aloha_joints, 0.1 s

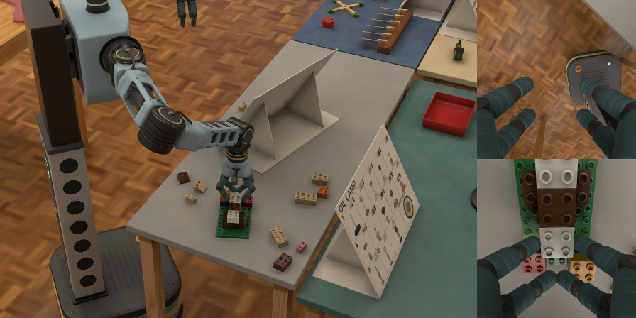R joints 88 94 -120 121 -107 64 57, 319 -396 68, -1 0 -100, -90 44 1, 30, tips 19 -22 130, 19 24 131, -19 7 126, -19 -7 126. L joints 117 67 -103 122 -76 95 -46, 392 249 312, 0 1 -100, -18 -98 -1, 44, tips 18 30 131, 19 -30 131, -19 -30 131, -19 30 131. Torso joints 720. Base. Camera -277 -1874 1429, 30 73 -61, 93 -37 1
[2.033, 1.174, -1.794, 2.130, -1.318, 1.653, -0.809, 0.39, 0.018, 0.030, 0.131, 0.019, -0.030, 0.131, -0.019, -0.030, 0.131, -0.019, 0.030, 0.131, 1.542, 1.635, -2.090, 2.107, -1.864, 1.116, 1.001, 0.27, 0.019, -0.022, 0.130, 0.019, 0.024, 0.131, -0.019, 0.007, 0.126, -0.019, -0.007, 0.126, 0.720, 0.000, 0.000, 0.000]

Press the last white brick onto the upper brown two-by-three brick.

[2.033, 1.174, -1.794, 2.130, -1.319, 1.653, -0.809, 0.39, 0.018, 0.030, 0.131, 0.019, -0.030, 0.131, -0.019, -0.030, 0.131, -0.019, 0.029, 0.131, 1.564, 1.679, -2.048, 2.133, -1.836, 1.176, 0.976, 0.35, 0.019, -0.029, 0.130, 0.019, 0.030, 0.131, -0.019, 0.017, 0.128, -0.019, -0.017, 0.128, 0.720, 0.000, 0.000, 0.000]
